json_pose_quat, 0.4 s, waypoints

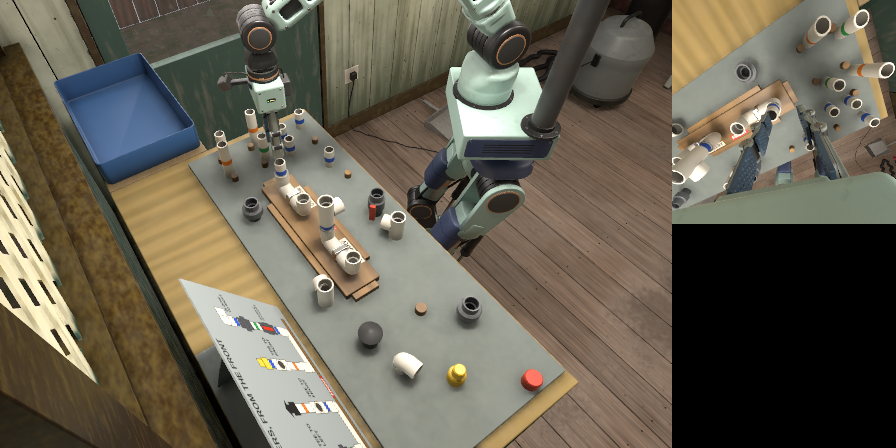R 538 178 173, 0 0 -100, 35 -93 0, 46. Base. Camera 362 1001 926, 3 -61 -79, -100 -3 -1
{"arm": {"position": [0.538, 0.178, 0.173], "rotation": [0.002, 0.984, 0.180, 0.000], "gripper": 0.046}, "base": [0.000, 0.000, 0.000]}

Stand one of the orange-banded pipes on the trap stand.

{"arm": {"position": [0.608, 0.045, 0.176], "rotation": [0.001, 0.984, 0.180, -0.002]}}
